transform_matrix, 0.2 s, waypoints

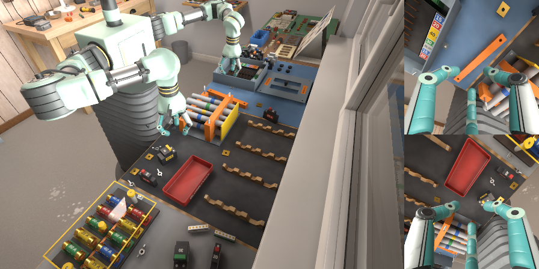R 454 -236 981, 1 1 -100, -100 -1 -1, 50, tips 0 -33 147, 28 17 146, -28 17 147. L 426 311 919, 0 0 -100, 91 -41 0, 51, tips 0 33 147, 29 -17 147, -29 -17 147. Base. Camera 812 -667 1492, -36 61 -70, 88 48 -4
right matrix: 0.007 -1.000 0.014 0.454 -1.000 -0.006 0.010 -0.236 -0.010 -0.014 -1.000 0.981; gripper: 0.050; thumb: 0.000 -0.033 0.147; index: 0.028 0.017 0.146; middle: -0.028 0.017 0.147
left matrix: 0.408 0.913 0.000 0.426 0.913 -0.408 -0.001 0.311 -0.001 0.001 -1.000 0.919; gripper: 0.051; thumb: 0.000 0.033 0.147; index: 0.029 -0.017 0.147; middle: -0.029 -0.017 0.147
base: 0.000 0.000 0.000

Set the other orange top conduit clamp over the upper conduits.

right matrix: 0.006 -1.000 0.003 0.450 -1.000 -0.006 0.003 -0.313 -0.003 -0.003 -1.000 1.003; middle: -0.028 0.017 0.146
left matrix: 0.720 0.694 -0.001 0.422 0.694 -0.720 -0.001 0.306 -0.001 0.000 -1.000 0.900; middle: -0.029 -0.016 0.147
